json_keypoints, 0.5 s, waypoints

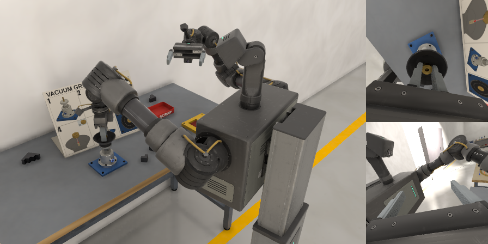R 374 -94 464, -47 88 -7, 88 47 -2, 110. L 619 127 147, 0 0 -100, 67 -74 0, 22. Base. Camera -357 896 968, 51 -68 -53, -80 -60 0
{"right": {"points": [429.9, -199.9, 472.6, 316.3, -124.6, 465.6, 431.2, -63.8, 462.9]}, "left": {"points": [618.7, 126.6, 267.3, 633.2, 111.2, 147.3, 604.7, 142.4, 147.3]}, "base": [0.0, 0.0, 0.000]}

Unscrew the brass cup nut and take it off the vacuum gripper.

{"right": {"points": [429.9, -199.8, 472.6, 316.3, -124.5, 465.6, 431.2, -63.7, 462.9]}, "left": {"points": [620.1, 126.9, 268.7, 635.8, 132.0, 148.7, 604.0, 122.3, 148.7]}}
